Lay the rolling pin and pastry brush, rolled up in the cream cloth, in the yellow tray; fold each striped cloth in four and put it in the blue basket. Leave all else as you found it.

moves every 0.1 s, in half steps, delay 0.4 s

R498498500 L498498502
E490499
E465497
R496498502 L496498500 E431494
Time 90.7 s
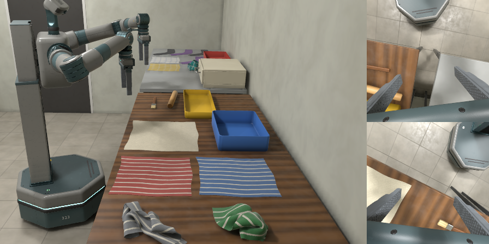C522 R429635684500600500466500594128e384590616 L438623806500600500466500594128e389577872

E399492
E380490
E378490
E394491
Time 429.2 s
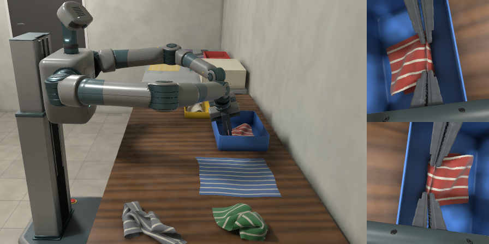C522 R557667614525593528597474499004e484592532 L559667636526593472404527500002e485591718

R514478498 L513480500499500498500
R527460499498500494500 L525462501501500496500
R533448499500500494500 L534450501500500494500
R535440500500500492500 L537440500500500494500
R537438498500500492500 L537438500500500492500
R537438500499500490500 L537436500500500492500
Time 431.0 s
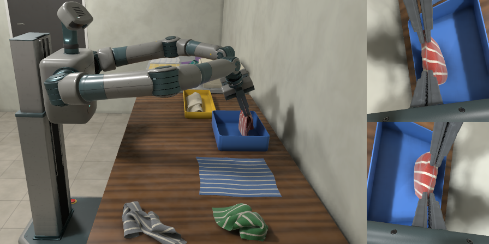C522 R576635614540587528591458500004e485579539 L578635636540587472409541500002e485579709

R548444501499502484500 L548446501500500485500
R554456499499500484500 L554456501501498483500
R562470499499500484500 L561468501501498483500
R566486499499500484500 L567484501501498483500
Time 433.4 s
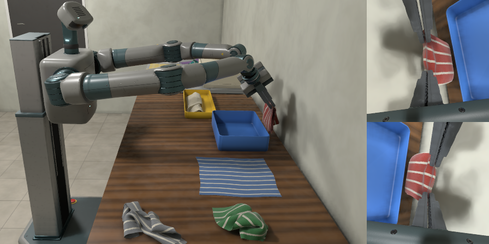C522 R602627614559576527579438500004e488582552 L604628636559576472421561501002e488583693

hold
hold
hold
hold
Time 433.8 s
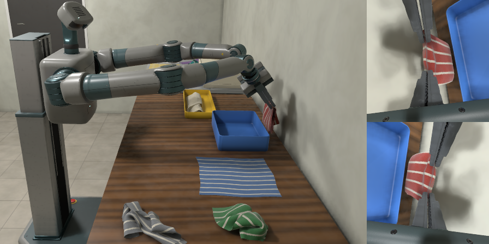C522 R602627614559576527579438500004e488582552 L604628636559576472421561501002e488583693

hold
hold
hold
R494506500501500502500 L492508500501500502500
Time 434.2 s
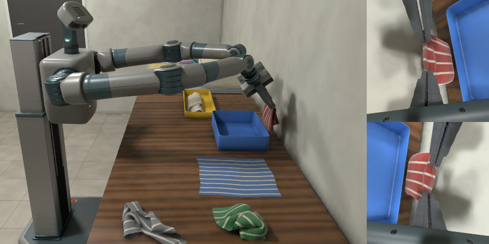C522 R602627614559576527579438500004e488582552 L604628636559576472421561501002e488583693

R489516499e504508505 L490518501499500502500
R485532498499500504500e503512503 L484532501499498504500
R479540500500500506500 L477540500500498506500
R471544500500502508500 L469542501500500508500
R465544500501502510500 L463542500499500511500
R458540500499500511500 L459538502500500513500
R454538501500500513500 L454538501500500513500
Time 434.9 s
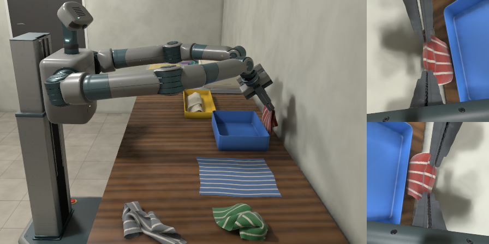C522 R600632614558577527580440500004e488583551 L602632636557577472420559500002e488585695

R454536499500500513500 L452536501500500513500
R454536499500500513500 L452536501500500513500
R452534499500500513500 L450534500500500513500e499506517
R452534499500500513500 L451534502501500512500
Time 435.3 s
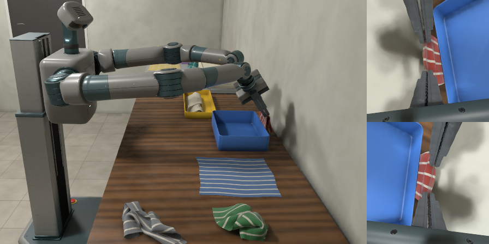C522 R595639614553580527583445500004e488585547 L597639636552581472416554500002e488586699

R452534499500500513500 L451534502501500512500
R452534499500500513500 L450534500500500513500
R452532499499500511500 L452534501500500513500
R452532499499500511500 L452532501500500513500
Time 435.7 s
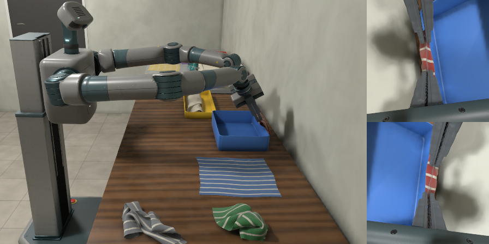C522 R587645614547584527587451499004e487586544 L589645636547584472412548500002e487587704

R450532500500500513500 L450532500501500512500
R450532500501500512500 L450532500501500512500
R450532500501500512500 L450530500501500510500
R450530500500500513500 L450530500499500511500
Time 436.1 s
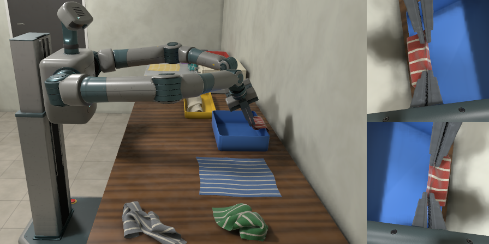C522 R580651614542587527590457499004e486587540 L582651636541587472409542500002e487588708

R450530500500500513500 L450530500499500511500
R448530500500500513500 L448530500500500513500
R448530500500500513500 L449528502500500513500
R448528499500500513500 L448528500500500513500
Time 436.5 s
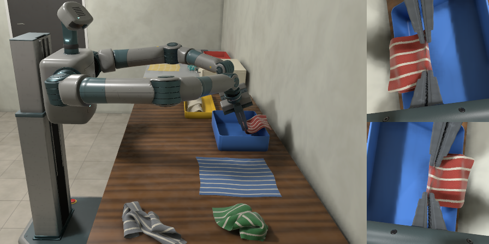C522 R572657614536589527593463499004e486589537 L574657636535589473407537500002e486589711

R448526499500500513500e498506492 L448528500500502513500
R449524498500500513500 L448526500500500515500
R454520499499500511500 L452522501501500512500
R463514500501500510500 L461516501501500510500
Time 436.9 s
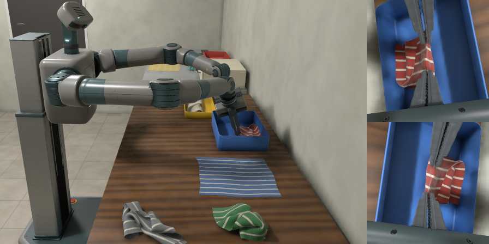C522 R564662614530592527595469499004e485591534 L566662636529591472405530499002e486590715

R475508501 L475508501
R485504500
L494500500
hold
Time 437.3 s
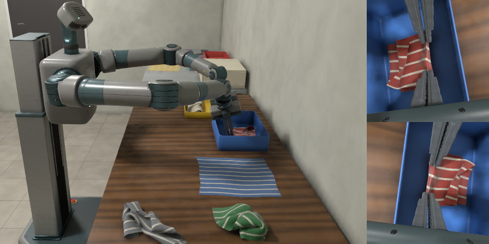C522 R557666614524593527597475499004e484591532 L558666636523593472403524500002e485592717

R498500499498500501500
hold
hold
R502490499 L501490502
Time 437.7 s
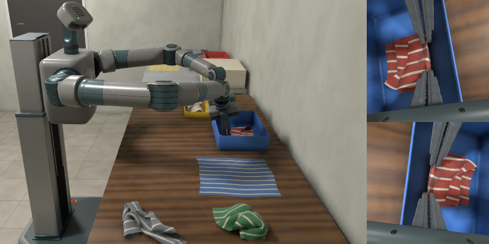C522 R555666614523593528597477499004e484591532 L557666636522594472403523500002e485592717

R504478501 L504478501
R509462502 L509462502
R511450501501498502500 L513450500
R513442500 L513442500
R513442500 L513440500501502502500e500470479
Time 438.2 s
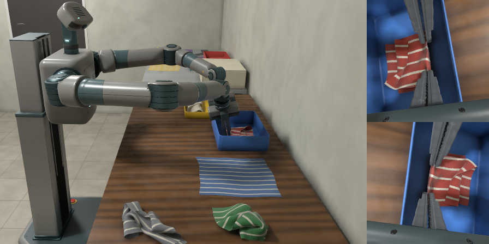C522 R555665614523594527597477499004e484591532 L557665636522594472403523500002e485592717

R508442500499500502500 L508438500e502470479
R504440501 L504440501
R500438500 L498438501
R496440499 L496438501
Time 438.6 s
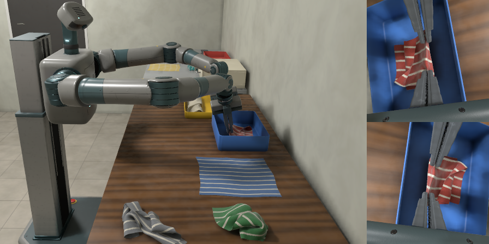C522 R558657614521594528597478500004e484587534 L559657636522594472403522500002e485588715

R494438500 L494440502501500502500
R494440500501500502500 L494440500
R492440500 L490440501
R485444500499500504500 L485442500501500502500
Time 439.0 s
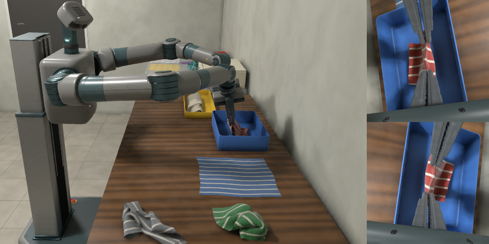C522 R558648614521594527598478500004e484582535 L560648636521594472402522501002e485582714

R471454500499500504500 L471452502499500504500
R456466500500500506500 L456466500500500506500
R454478499500500506500 L452480501500500506500
R458486500 L458488500
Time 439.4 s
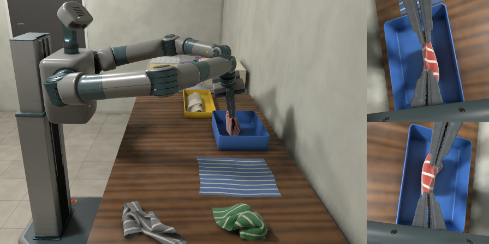C522 R558638614520594527598479500004e483578535 L559638636520594472402521501002e484577714

R471494500 L473494501501500504500
L485498500
R494498500
hold
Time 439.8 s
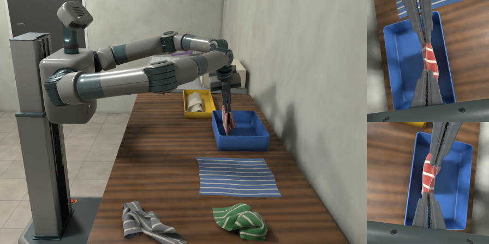C522 R551634614517595527598482500004e482575533 L553634636517595472402518501002e482574717

hold
hold
hold
hold
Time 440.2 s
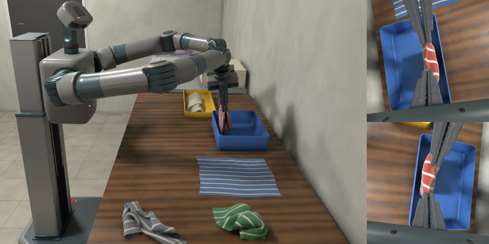C522 R549634614516595527599483500004e481575532 L551634636516595473401517501002e482574717

L500498500
hold
hold
hold
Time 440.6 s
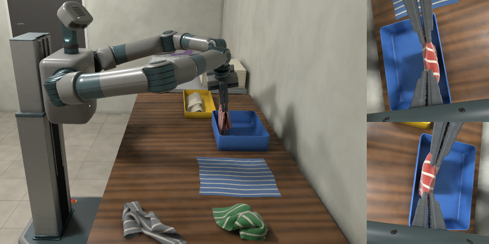C522 R549634614516595527599483500004e481575532 L551634636516595473401517501002e482574717

hold
hold
hold
hold
